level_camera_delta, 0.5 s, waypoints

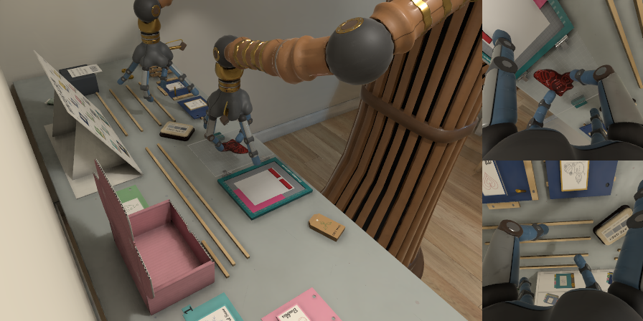R -277 652 1213, 0 100 0, -27 0 -96, 82, tips 0 -50 179, 146 0 157, 0 51 179, -140 0 163. L -14 669 938, 1 100 0, -77 1 -64, 49, tips 0 34 179, 124 0 174, 0 -35 179, -116 0 177. Base. Camera 744, 2 62 78, 100 -3 0

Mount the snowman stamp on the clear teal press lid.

R500500500500500500501t500500500i500500500m500500500r494500494 L468509544501513502485t500490496i505500496m500516493r500500500 B500500500
